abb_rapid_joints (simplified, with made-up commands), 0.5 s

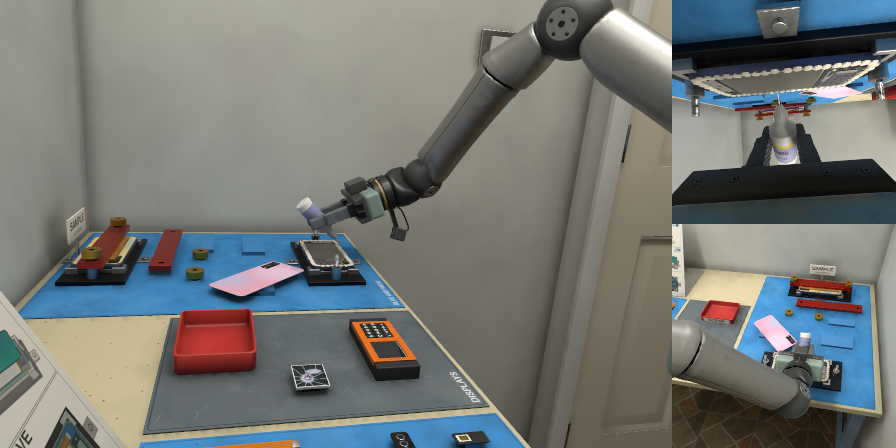R joints 48 50 -12 93 108 58 -138, 554 -471 82, 92 -1 -39, 1 100 0, 29. Torso joints 463. Base. Camera 729 413 299, -23 -94 -24, -97 22 6
MoveAbsJ [48.0,49.9,-12.2,93.3,107.5,58.4,-137.5], v10, fine, tool0;
g_MoveTo 29.2;
Set_torso [463.2];
Set_base [0.0,0.0,0.0];

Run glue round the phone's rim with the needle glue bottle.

MoveAbsJ [47.9,49.2,-12.3,93.3,107.0,58.2,-136.4], v20, fine, tool0;
g_MoveTo 27.1;
Set_base [-0.2,0.0,0.0];
